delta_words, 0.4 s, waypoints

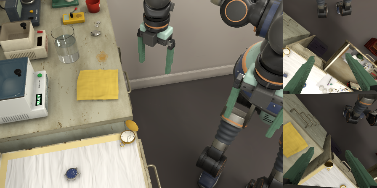R 35 567 604, 0 100 0, 84 0 -55, 80. L 225 483 334, 0 100 0, 84 0 -55, 80. Camera 751, -1 76 65, 100 1 0

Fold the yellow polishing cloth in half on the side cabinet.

R left 6 down 4 away 4 ccw 2 close 46
